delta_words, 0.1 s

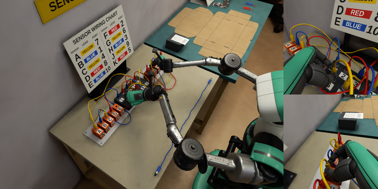R 78 855 936, -59 74 33, 51 2 86, 2, tips 15 35 124, 16 58 126, 6 45 63, -10 43 55, -22 42 51. L -60 870 693, -33 76 56, 92 12 37, 2, tips 16 -35 124, 16 -59 126, 6 -45 62, -10 -43 55, -22 -42 51. Base. Camera 1805, 1 78 63, 100 -2 0

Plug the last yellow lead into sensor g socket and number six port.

R left 1 down 5 tipaway 0 close 2t501514496i502484495m500500500r500500500l501500501 L right 0 close 2t501490497i502511496m500501501r500500500l500500500
